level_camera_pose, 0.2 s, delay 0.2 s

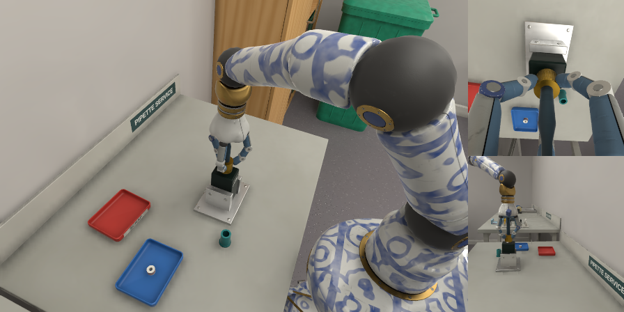R 25 521 529, -1 100 0, 67 0 -74, 27, tips 0 -21 146, 20 11 146, -18 11 146. Base. Camera 1433, 6 69 72, 100 -9 0
R506630382499600500567500426027t500500500i500500500m500500500 B500500500

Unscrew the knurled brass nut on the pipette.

R507630382500600499593500463012t500519491i479487488m523487486
